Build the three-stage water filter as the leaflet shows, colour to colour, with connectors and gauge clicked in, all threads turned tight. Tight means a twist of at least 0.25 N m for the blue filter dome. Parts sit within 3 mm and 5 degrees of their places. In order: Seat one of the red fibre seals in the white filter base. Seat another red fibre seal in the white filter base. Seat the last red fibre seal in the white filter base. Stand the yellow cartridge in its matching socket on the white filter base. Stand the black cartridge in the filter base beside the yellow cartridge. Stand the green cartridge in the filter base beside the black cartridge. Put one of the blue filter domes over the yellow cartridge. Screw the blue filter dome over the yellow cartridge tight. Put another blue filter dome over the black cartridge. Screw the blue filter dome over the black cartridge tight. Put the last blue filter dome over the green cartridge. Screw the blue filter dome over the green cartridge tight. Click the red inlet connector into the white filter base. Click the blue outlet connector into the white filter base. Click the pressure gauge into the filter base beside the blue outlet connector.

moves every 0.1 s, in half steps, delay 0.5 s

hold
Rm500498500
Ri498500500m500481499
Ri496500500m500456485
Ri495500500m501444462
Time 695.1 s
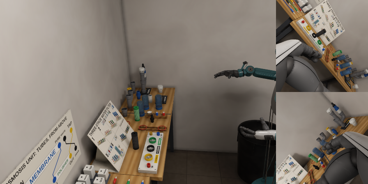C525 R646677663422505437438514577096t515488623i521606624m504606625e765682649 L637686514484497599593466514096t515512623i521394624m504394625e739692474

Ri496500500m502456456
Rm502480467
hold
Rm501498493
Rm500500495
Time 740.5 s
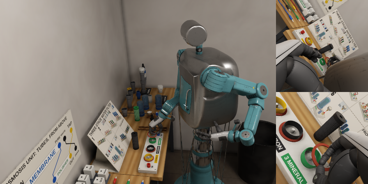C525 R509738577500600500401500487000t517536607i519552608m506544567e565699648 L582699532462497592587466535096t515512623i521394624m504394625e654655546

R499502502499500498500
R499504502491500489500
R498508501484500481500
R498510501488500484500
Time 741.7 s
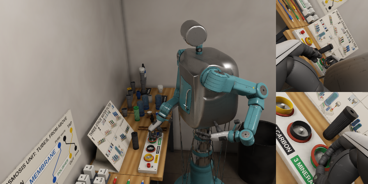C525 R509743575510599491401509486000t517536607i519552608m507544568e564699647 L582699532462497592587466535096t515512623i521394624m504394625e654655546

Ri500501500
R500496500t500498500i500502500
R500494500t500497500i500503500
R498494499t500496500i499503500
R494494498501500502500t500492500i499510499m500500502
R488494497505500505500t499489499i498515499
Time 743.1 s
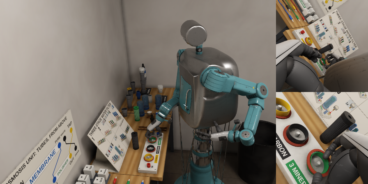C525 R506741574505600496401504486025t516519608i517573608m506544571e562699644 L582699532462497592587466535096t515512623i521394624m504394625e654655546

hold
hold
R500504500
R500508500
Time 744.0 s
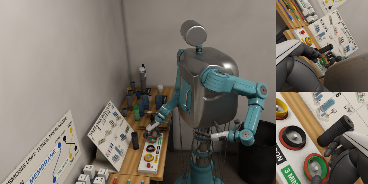C525 R503742573500600500401500486030t516516607i516578608m506544574e561698643 L582699532462497592587466535096t515512623i521394624m504394625e654655546

R499522502t501500500
R501526502
R501526502
R501524502i500502501
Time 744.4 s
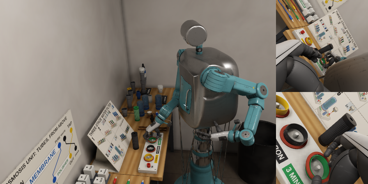C525 R503743573500600500401500486030t515516607i516578608m506544574e561698642 L582699533462497592587466535096t515512623i521394624m504394625e654655546

R499522502
R501520502
Ri499502502
hold
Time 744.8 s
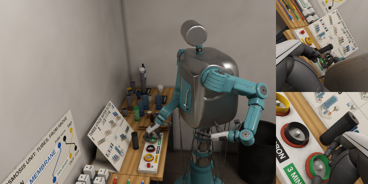C525 R503746573499600499401499486029t516516607i516577607m506544574e562698642 L582699533462497592587466535096t515512623i521394624m504394625e654655546

hold
R499496504e493498504
R499474504t502499501
R498450501
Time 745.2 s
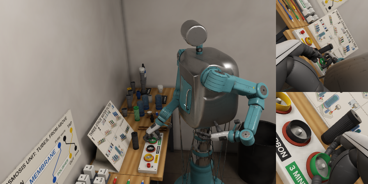C525 R503747573500600499401499486029t516517607i516578606m506544574e562699642 L582699533462497592587466535096t515512623i521394624m504394625e654655546

R500442500i500499499
Rt499500500
R500498500
Ri500499500
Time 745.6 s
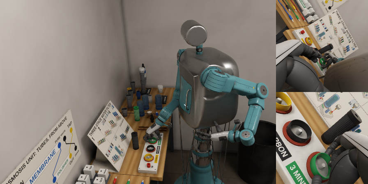C525 R503746574500600500401500486030t516516607i516579608m506544574e561698643 L582699532462497592587466535096t515512623i521394624m504394625e654655546

hold
hold
Rt500500501i500501502m500500501
Rt501496508i500507510m499501512
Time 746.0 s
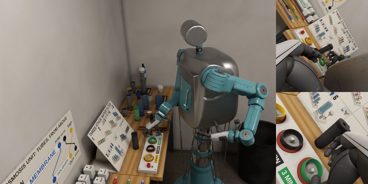C525 R503738574500600500401500486030t517516607i516578608m506544574e561698643 L582699532462497592587466535096t515512623i521394624m504394625e654655546

Rt502487515i502517516m498511533
Rt499478515i505523514m499541547
Rt498478508i506517507m500555539
Rt499485502i506508502m502551519
Rt499493499i504504499m502530503
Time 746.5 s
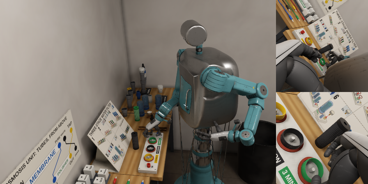C525 R503738574500600500401500486030t516516607i516578608m506544574e561698643 L582699532462497592587466535096t515512623i521394624m504394625e654655546

Rt500496499m501513499
Rm500505500
Rt500503501i501500500m500498500
R492490514498504499500t500512501i501496500m500491500
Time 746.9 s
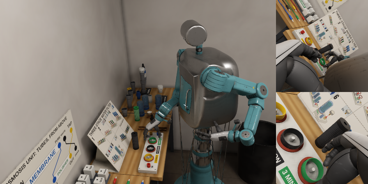C525 R503738574500600500401500486086t516493624i521603625m505586625e561698643 L582699532462497592587466535096t515512623i521394624m504394625e654655546

R484476535496508499500t500517502i500491500m500488500
R475458560494512500500i500492499m500488500
R469446576492518500500t499505500m500488500e485494556
R464440586492520500500t499503500i500494499m500495500e479490561
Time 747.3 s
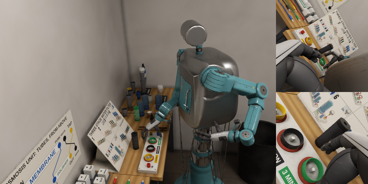C525 R503738574500600500401500486096t516488623i523602626m506606625e561698643 L582699532462497592587466535096t515512623i521394624m504394625e654655546

R461438589491520502500t500503500i500496500m500495500e485490556
R463436589491520502500t500500499i500499500m500499500e491490549
R463436589492522500500t500504500i500499500m500497500e490488545
R463438589492520500500t500501500i500498500m500499500
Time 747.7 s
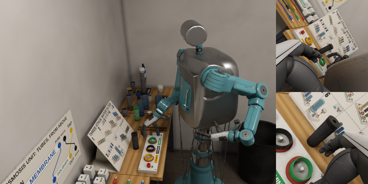C525 R499732582500600496400500493073t516504625i523592626m506593625e560698650 L582699532462497592587466535096t515512623i521394624m504394625e654655546

R463440589492518500500t500503500i500498500m500498500
R466444592494518500500t500499500m500501500
R469450597493518502500t500500499m500501500
R474464603493520504500t500499500m500501500
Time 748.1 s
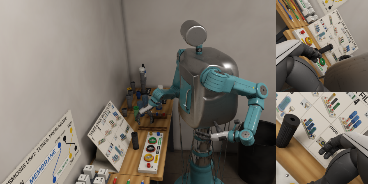C525 R491718601498599489400499508067t515506624i524589626m506587625e557695661 L582699532462497592587466535096t515512623i521394624m504394625e654655546

R479474608490524506500
R484486610490528508500
R490494611491530510500e551482547
R492500614491528510500
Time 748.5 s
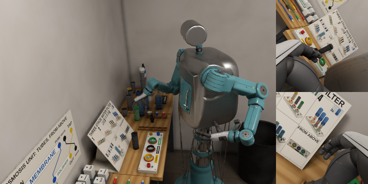C525 R484706620496599484402500521064t515508624i524587626m506586625e555692671 L582699532462497592587466535096t515512623i521394624m504394625e654655546

R494500614492526508500
R494502614493526509500
R494500614493526509500
R492502614493526509500
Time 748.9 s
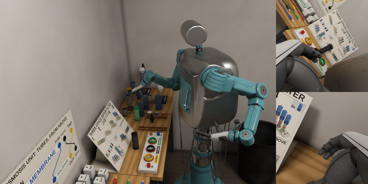C525 R479701643489597477408498539065t515507624i524587625m506587625e564688681 L582699533462497592587466535096t515512623i521394624m504394625e654655546

R492502614492524508500
R494502614492524508500
R494500614493526509500
R492502614493526509500
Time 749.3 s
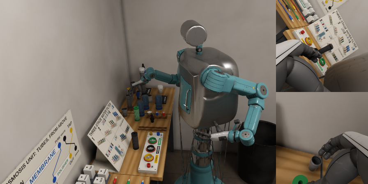C525 R477701667478594475417495556065t515507624i524587625m506587625e574685687 L582699532462497592587466535096t515512623i521394624m504394625e654655546

R492502614493526509500e496490514
R492500614492526508500
R494500612492526508500
R492500612493524509500
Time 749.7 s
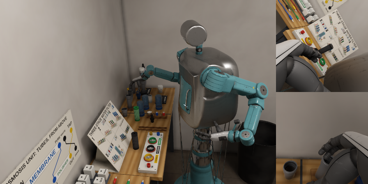C525 R475701691468591473429495570065t515507624i524587625m506587625e577683689 L582699533462497592587466535096t515512623i521394624m504394625e654655546

R493502608493524509500
R494502590493526509500
R497502563492526508500
R497508555493522509500
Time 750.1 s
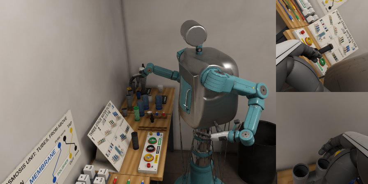C525 R473701716458587475443496582065t515507624i524587625m506587625e575681692 L582699533462497592587466535096t515512623i521394624m504394625e654655546

R495518563496518505500
R494542567497510503500
R494566559
R498572539
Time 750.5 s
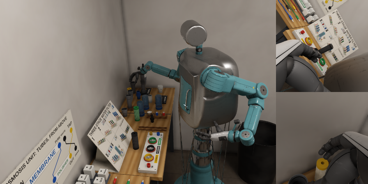C525 R471701736448583478459499591065t515507624i524587625m506587625e570680693 L582699533462497592587466535096t515512623i521394624m504394625e654655546

R500560516
R501536504
R500516500
hold
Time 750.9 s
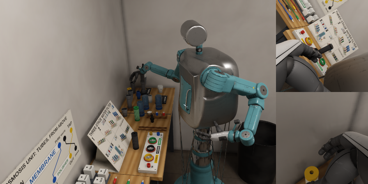C525 R470707749443580480469501595065t515507624i524587625m506587625e564678695 L582699532462497592587466535096t515512623i521394624m504394625e654655546

hold
R487516494t500501500i500499500m500499500
R475532491502502501500t500505500i500495500m500495500
R468544489
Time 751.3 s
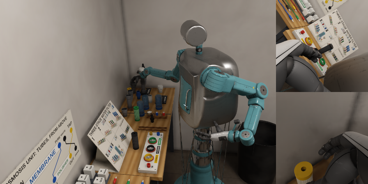C525 R470718753443580481469501595065t515507624i524587625m506587625e562679694 L582699532462497592587466535096t515512623i521394624m504394625e654655546

R466546489t500505500i500495500m500495500
R474538491t500503500i500499500m500499500
R483526493t500501500i500499500m500499500
R491512495t500502500i500498500m500498500
